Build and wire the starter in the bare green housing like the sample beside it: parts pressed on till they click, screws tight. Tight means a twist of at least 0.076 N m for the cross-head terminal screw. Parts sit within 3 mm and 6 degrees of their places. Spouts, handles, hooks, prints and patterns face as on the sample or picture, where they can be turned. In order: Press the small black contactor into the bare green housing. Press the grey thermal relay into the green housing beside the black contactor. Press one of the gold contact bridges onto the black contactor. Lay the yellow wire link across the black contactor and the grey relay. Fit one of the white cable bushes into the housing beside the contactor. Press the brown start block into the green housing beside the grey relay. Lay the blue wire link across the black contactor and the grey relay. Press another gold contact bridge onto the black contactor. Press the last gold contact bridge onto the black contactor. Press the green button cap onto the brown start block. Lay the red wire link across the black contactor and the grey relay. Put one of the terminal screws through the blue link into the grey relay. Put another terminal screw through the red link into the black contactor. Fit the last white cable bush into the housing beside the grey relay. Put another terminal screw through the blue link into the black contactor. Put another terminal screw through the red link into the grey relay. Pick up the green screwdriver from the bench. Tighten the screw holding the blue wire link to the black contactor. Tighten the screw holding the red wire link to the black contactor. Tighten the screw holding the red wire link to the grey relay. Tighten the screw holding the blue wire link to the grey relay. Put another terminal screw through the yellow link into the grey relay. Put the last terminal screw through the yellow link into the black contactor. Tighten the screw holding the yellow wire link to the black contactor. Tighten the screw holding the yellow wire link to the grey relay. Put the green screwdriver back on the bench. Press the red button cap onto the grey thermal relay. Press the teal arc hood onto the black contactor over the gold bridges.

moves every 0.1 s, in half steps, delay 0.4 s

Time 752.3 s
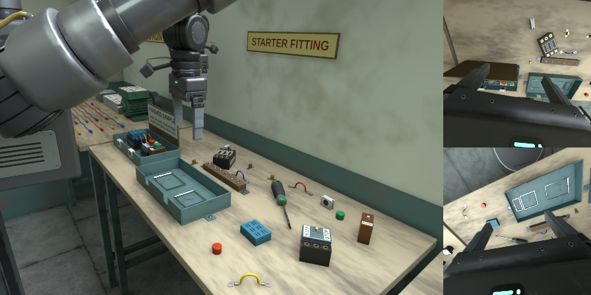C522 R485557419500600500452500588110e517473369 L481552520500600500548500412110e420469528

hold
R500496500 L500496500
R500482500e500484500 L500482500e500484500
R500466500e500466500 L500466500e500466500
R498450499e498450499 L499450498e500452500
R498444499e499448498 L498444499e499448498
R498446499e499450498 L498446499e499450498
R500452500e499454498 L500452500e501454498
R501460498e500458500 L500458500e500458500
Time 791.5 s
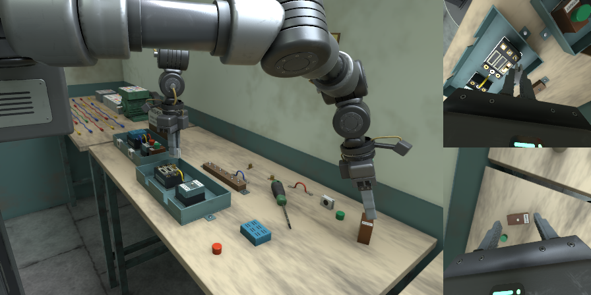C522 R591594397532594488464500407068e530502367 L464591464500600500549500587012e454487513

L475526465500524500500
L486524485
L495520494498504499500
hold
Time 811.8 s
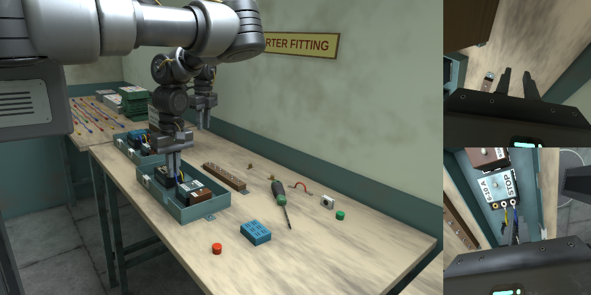C522 R471598442500600501420500440008e512500406 L487588520500600500565500576026e436487534

R559464517493454494517e499448496
R588488526492432491500e496462501
R611510533491414489500e495472503
R626526539494400486500
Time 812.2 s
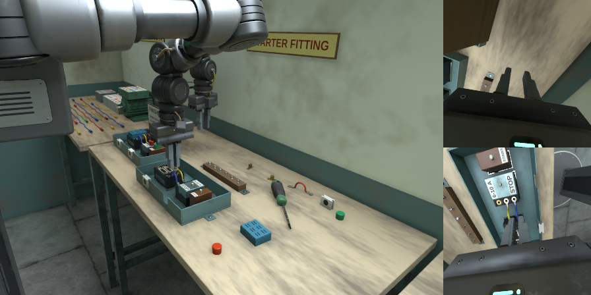C522 R473589443500600500422500437008e512492405 L487588520500600500565500576026e436487534

R633530543497394482500
R636532546499392481500
R635532546503392482500e506504493
R636534548508392481500e513510485
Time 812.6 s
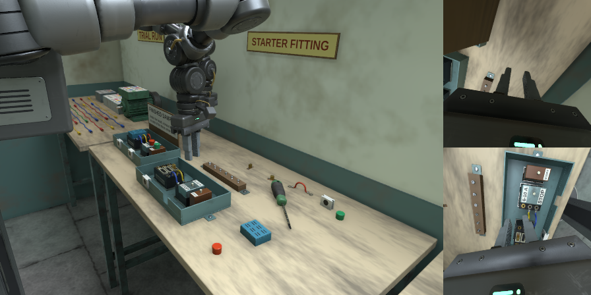C522 R491587448507600496460500408025e511486406 L487588520500600500565500576026e436487534

R632532549511392483500e522526475
R627534550513394485500e536556456
R612534543514406489500e536574456
R592534535513424491500e522576467
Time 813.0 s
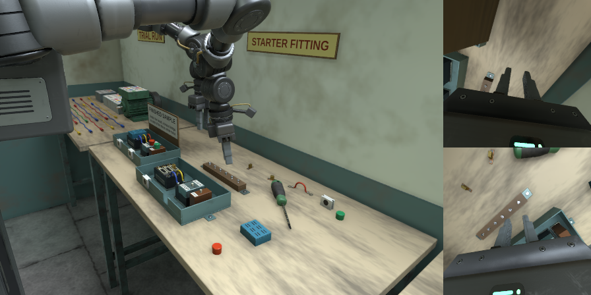C522 R517594457518598506532500405025e512487405 L487588520500600500565500576026e436487534

R562530524510446495500e509566482
R533522514506470495500e501544490
R512516508502486499500e499528498
hold
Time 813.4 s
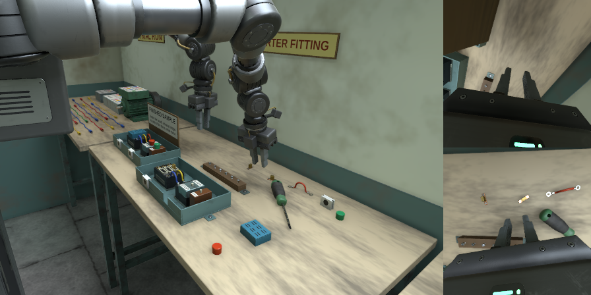C522 R541600466516595525584500446025e517500398 L487588520500600500565500576026e436487534

R500502500
hold
hold
R498510499502502499500
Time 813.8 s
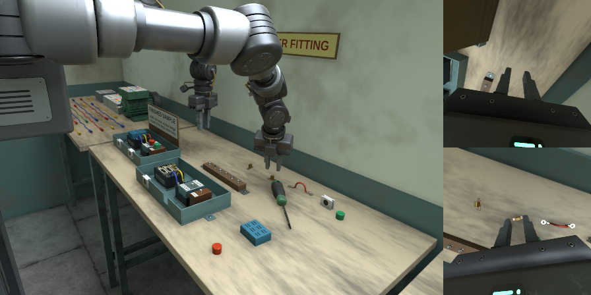C522 R548604469512594531593500464025e517506398 L487588520500600500565500576026e436487534

R498520501502504499500
R498532501
R500534500500504500500e490536507
R500528500
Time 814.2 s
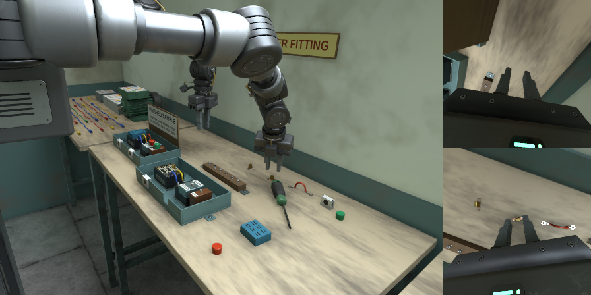C522 R548604469512594532593500464025e517506397 L487588520500600500565500576026e436487534

R500516500
hold
hold
R500500500500500500476
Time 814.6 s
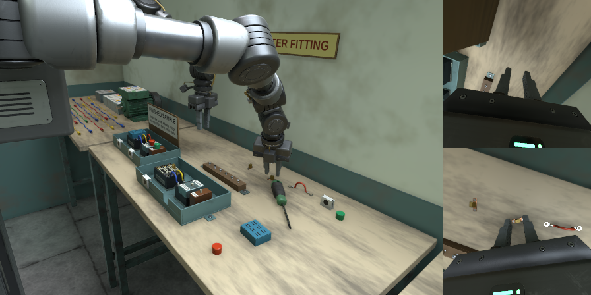C522 R547610469513594532592500461025e516512398 L487588520500600500565500576026e436486534

hold
hold
hold
hold
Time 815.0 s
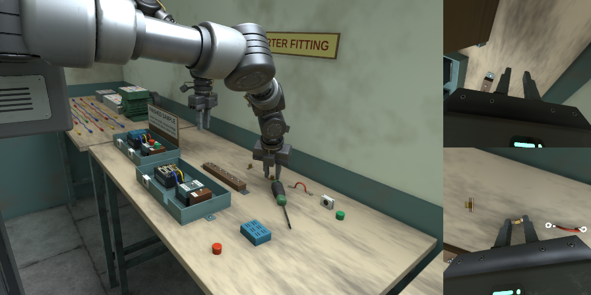C522 R548611469513594532592500461025e516513398 L487588520500600500565500576026e436487534

hold
R498492499
R492482498500502500500
R476470497500504500500
R456464495500508500500
R426462491500514500500
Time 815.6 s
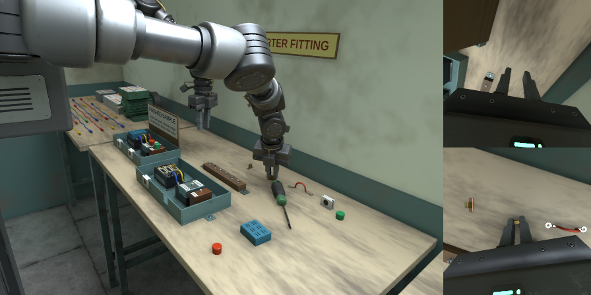C522 R547611469513594532592500461011e516513398 L487588520500600500565500576026e436487534

R401464488500518500500
R377468487500522500500
R369472484499524502500
R363474485499526502500
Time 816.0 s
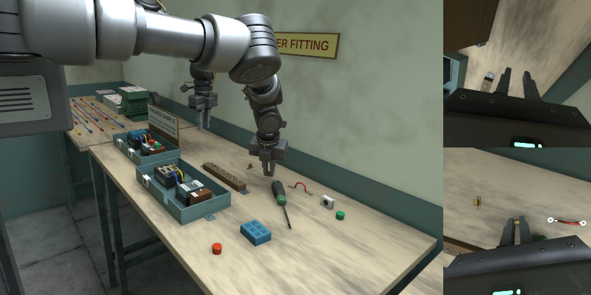C522 R542606468515594531591500458011e519506395 L487588520500600500565500576026e436487534

R365476485498524499500e474486547
R365476485498524499500e459486563
R365476485498524499500e451486573
R365476485499526502500e438492578
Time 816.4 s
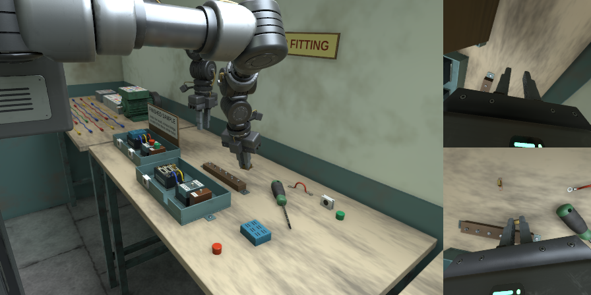C522 R518600466519594529583500444011e519502396 L487588520500600500565500576026e436487534

R365478485499526502500e427490585
R379486485498524499500e414476587 Le500502500
R399498489498520499500e414478579
R426514491498514499500
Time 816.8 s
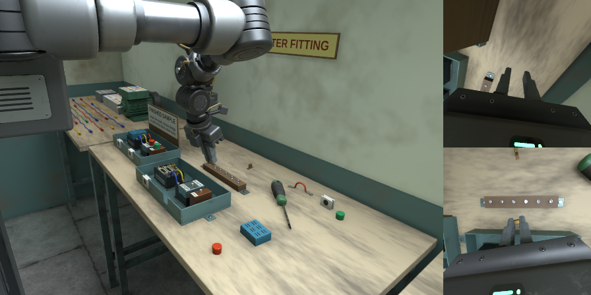C522 R491595463524594526573500431011e510500408 L487588520500600500565500576026e436487534

R452524494500508500500
R478524496500504500500
R495522496
hold
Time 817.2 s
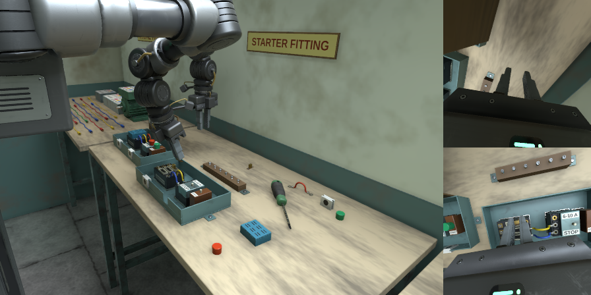C522 R469593460527594522562500421011e495497423 L487588520500600500565500576026e436487534

hold
hold
R499504502
R501510502499500502500
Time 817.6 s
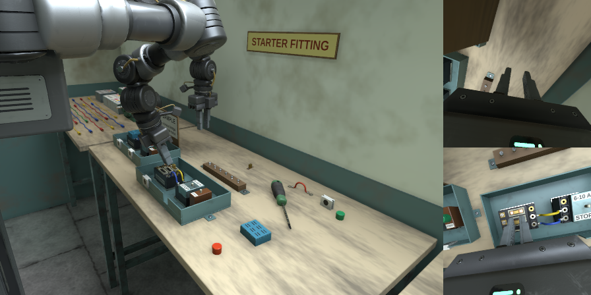C522 R465597459528594521560500420011e492500425 L487588520500600500565500576026e436487534

R502518501
R502520499
R500518500
R498518499
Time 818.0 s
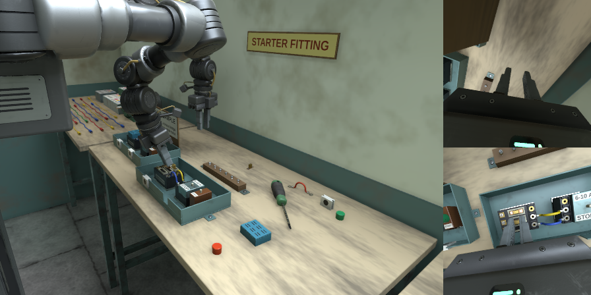C522 R464598460528594521560500420011e492501425 L487588520500600500565500576026e436487534

hold
hold
R498508499
R498504499
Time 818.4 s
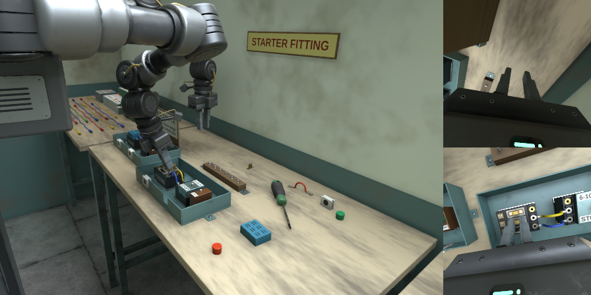C522 R465600460528594521560500420011e492503425 L487588520500600500565500576026e436487534

R498502499
hold
hold
R500500500500500500500
hold
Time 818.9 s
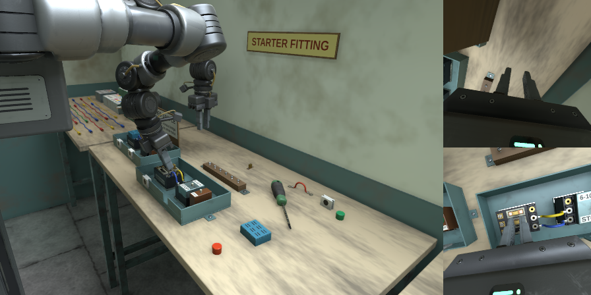C522 R465600460528594521560500420011e492503425 L487588520500600500565500576026e436487534

hold
hold
R500500500500500500511
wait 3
R500496500 L503500497498500499500
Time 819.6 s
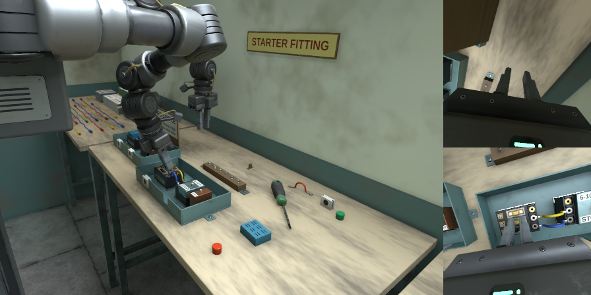C522 R465600460528594521560500420011e492503425 L487588520500600500565500576026e436487534

R498490499 L513504491497500497500
R502478499 L527508481495500494500
R509466496 L545514467494500492500
R526458491 L565520455491500489500
R549462481 L586526440487502486500
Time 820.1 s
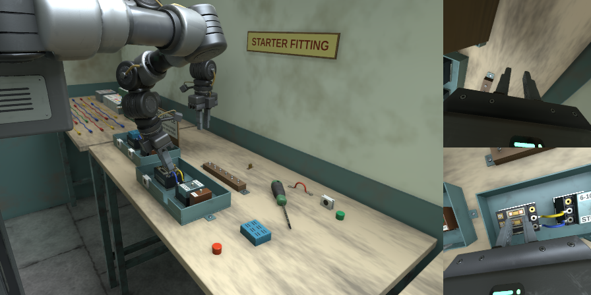C522 R465600460528594521560500420022e492502425 L488588520500600500565500576026e436487534

R579474471500500500512 L599530433486502483500
R603492461 L606530429484502483500
R621504456 L604532428485500481500
R629510452 L599532431485500481500
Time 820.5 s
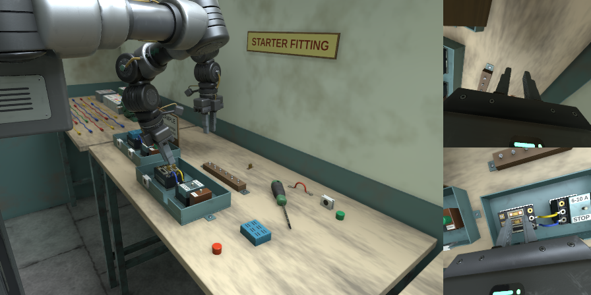C522 R468593459528594521560500420022e497496421 L497591513506600494565500576026e442493529

R631512453 L586532440486502483500
R629512450e568496391 L570530452489502486500
R629512450 L549524467493502490500
R629510452500500500500 L528518481
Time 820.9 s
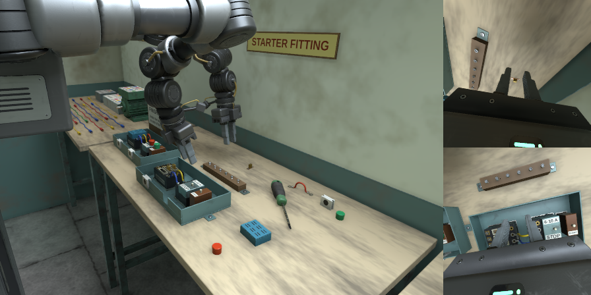C522 R488592451528594521560500420034e513495404 L518597500517597484566501575026e452502518

R628512454 L512512493
R628512454
R628512454
R629512452
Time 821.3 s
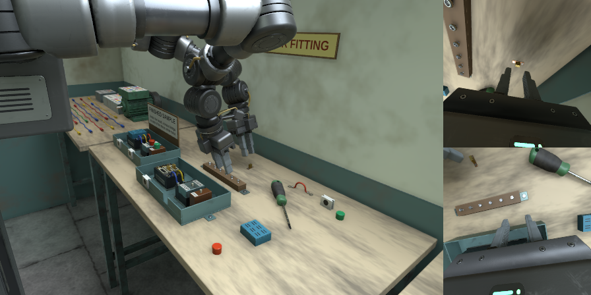C522 R514594442528594521560500420034e525495383 L531603491525594477567501574026e457510509

R631512453e512506445
R631512453e508506459
R628510454e505518468 L500500500e500500500
R624514455e503534476 Le500498500
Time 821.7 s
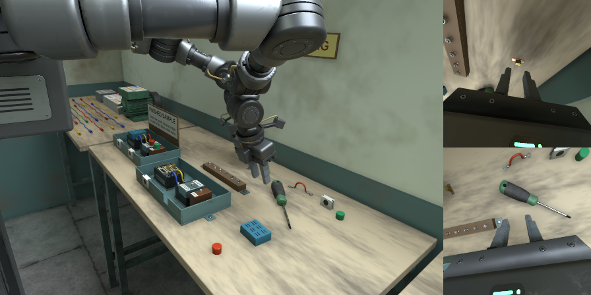C522 R540597433527594521560500420034e530497367 L532604490525594477567500574026e457511508

R614516459
R591518466
R566518475
R539514487
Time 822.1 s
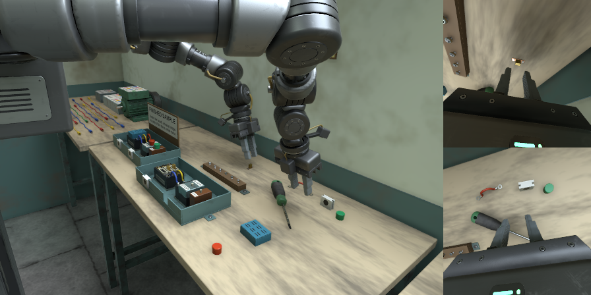C522 R566599423527594521560500420034e531500360 L532604490525594477567500575026e457510508

R518512495
hold
hold
hold
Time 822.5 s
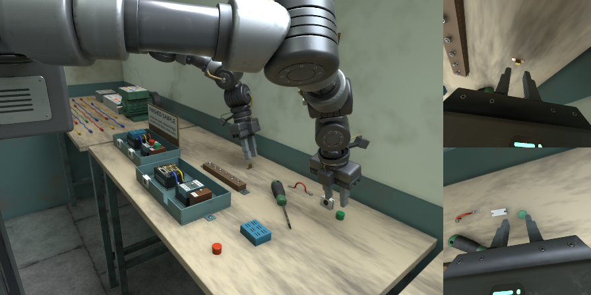C522 R583603417527594521560500420034e531506361 L532604490525594477567500574026e457510508

L498510499
L499520498
L499532498
L500534500
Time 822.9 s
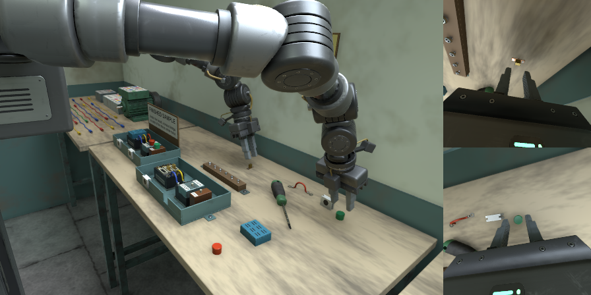C522 R584604416528594521560500420034e530506361 L532604490525594477567500574026e457510508

L498530499
L500518500
hold
hold
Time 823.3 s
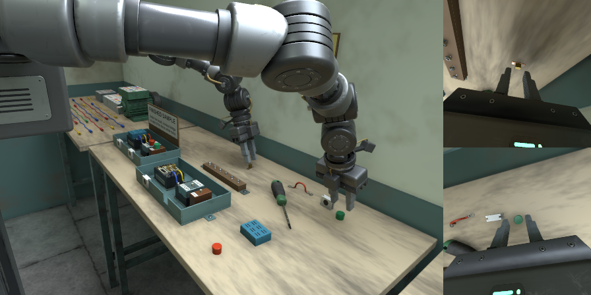C522 R584604417528594521560500420034e530506361 L531609490525594477567500574026e457514506

hold
L500500500500500500474
hold
hold
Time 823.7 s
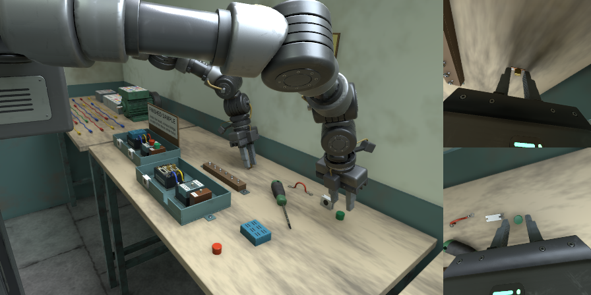C522 R584604417528594521560500420034e530506361 L531612490525594477567500574026e458516505

hold
hold
hold
hold
hold
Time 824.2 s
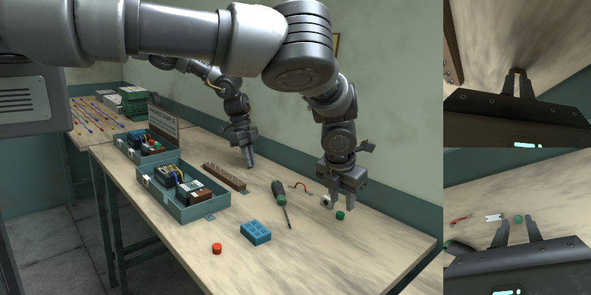C522 R584604417528594521560500420034e530506361 L531612490525594477567500574011e458516505

L498492499
L494482498500498500500
L481472492500490500500
L463468483500480500500
L439462472500464500500
L416460461498452499500
L400464450498444499500
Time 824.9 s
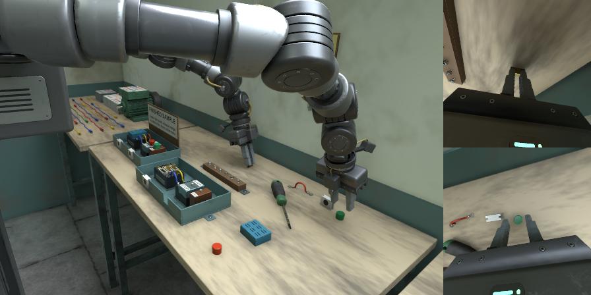C522 R584604417528594521560500420034e530506361 L530609489526594478565500576011e456514508

L389468445500440500500
L384472441500436500500
L383474443499434502500e506492495
L385478443499436502500e527490471
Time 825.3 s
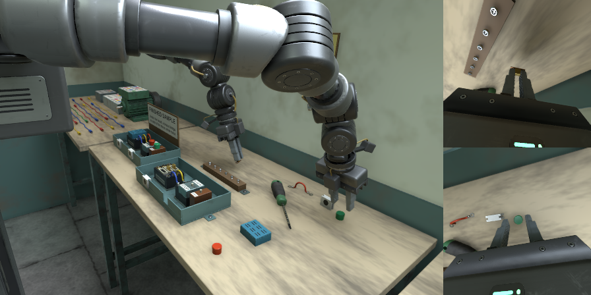C522 R584604417528594521560500420034e530506361 L515602483532594486539500592011e447509523

L391478445499440502500e547480447
L395480446499442502500e566458417
L396480449499442502500e585420381
L401486452501444502500e585414352
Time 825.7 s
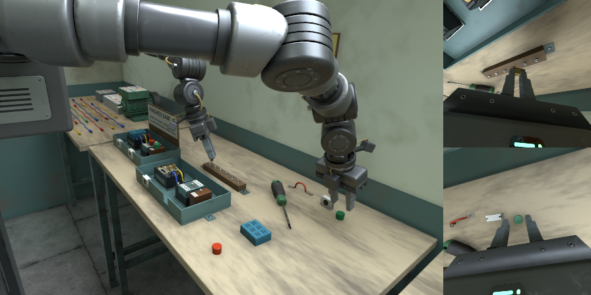C522 R584604417528594521560500420034e530506361 L493596472535594501496501600011e447508523

L409496461503450505500e568426345
L427508470503460503500e548462366
L447522482501472502500e530498405
L472522490501484502500
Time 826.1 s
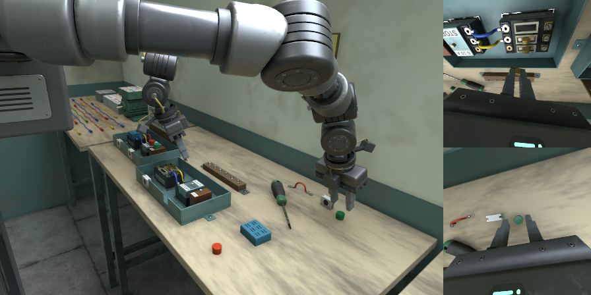C522 R584604417528594521560500420034e530506362 L472592462533594513458502591011e460496503

L487524496
L494518500
L500508500
hold
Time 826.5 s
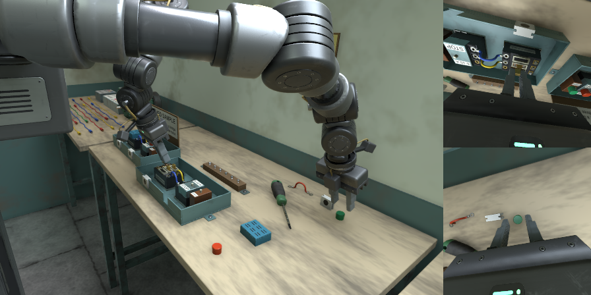C522 R584603416528594521560500420034e530506362 L462594457528594520441501580011e467493484

hold
hold
L497506503
L496512505
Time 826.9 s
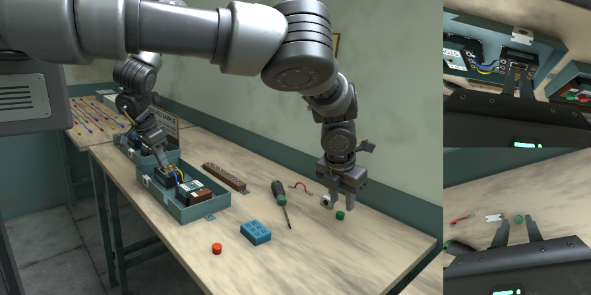C522 R584604417528594521560500420034e530506362 L461597457527594520440500580011e467495483

L497518503
L499520502
L500518500
L500516500
L498512499498500499500
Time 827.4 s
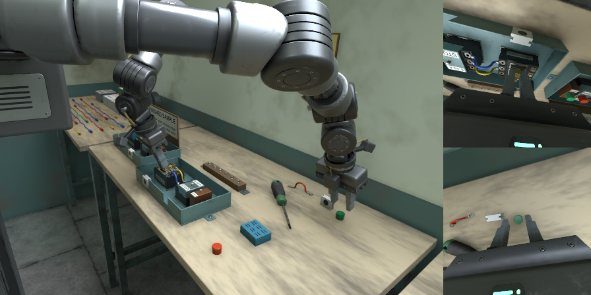C522 R584604417528594521560500420034e530506362 L461599457527594520440500580011e467497484

hold
L498508499
L498502499
hold
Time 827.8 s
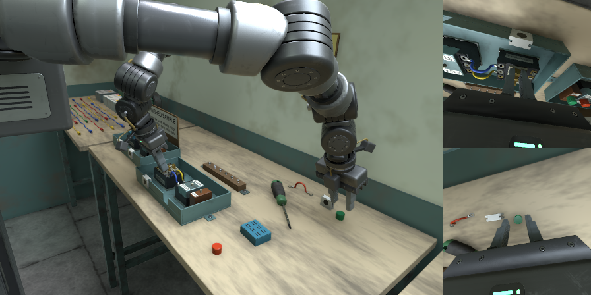C522 R584604416528594521560500420034e530506362 L461600457528594521440500580011e467499484

hold
L498502499500500500500
hold
hold
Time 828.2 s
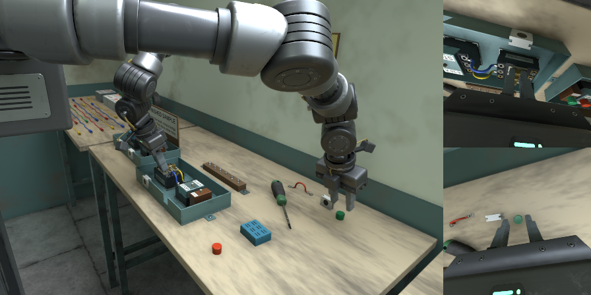C522 R584604417528594521560500420034e530506362 L461600457528594520440500580011e467499484

L500500500
hold
hold
hold
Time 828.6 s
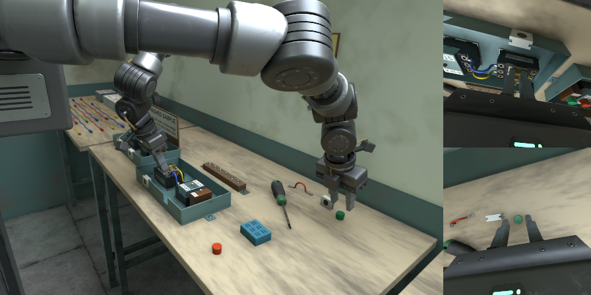C522 R584604417528594521560500420034e530506362 L461600457528594520440500580011e467499484

L500500500500500500511
hold
hold
hold
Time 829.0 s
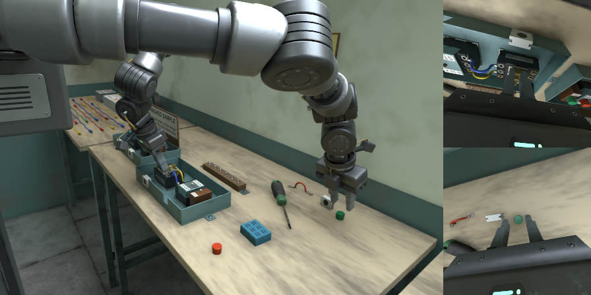C522 R584604417528594521560500420034e530506362 L461600457528594520440500580011e467499484

R500504500 L500498500
R500514500 L498490501
R498524499 L495482503496500505500
R498534499 L492468506490500514500
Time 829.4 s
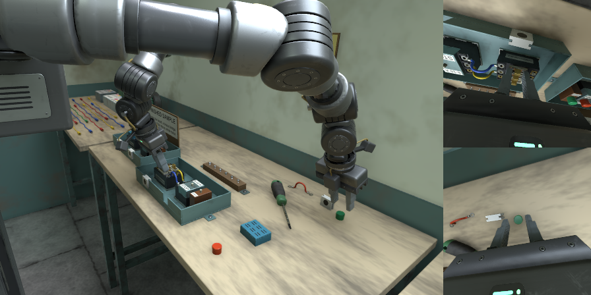C522 R584604417528594521560500420034e530506362 L461601457528594520440500580022e467499484

R500536500 L490458512483500524500
R499530502 L487454515478500531500
R499516502500500500466 L485458514476500531500
R500506500 L487468509478500525500
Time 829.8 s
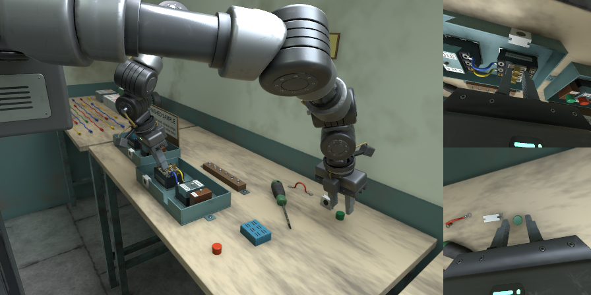C522 R584608416528594521560500420034e530509363 L460597458524595518440500580022e466495489

L490478505484500518500
hold
hold
L500500500499500502500
